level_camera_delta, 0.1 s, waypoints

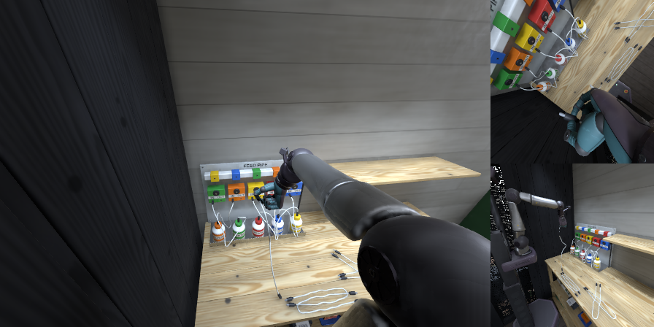R 40 412 479, -86 50 8, 50 83 24, 1, tips 18 35 106, 19 57 107, 7 45 63, -10 43 56, -22 42 51. Base. Camera 925, 0 47 88, 100 0 0

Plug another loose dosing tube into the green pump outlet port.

R466502494498528506499t502519488i504481487m500499500r500500500l501499500 B500500500
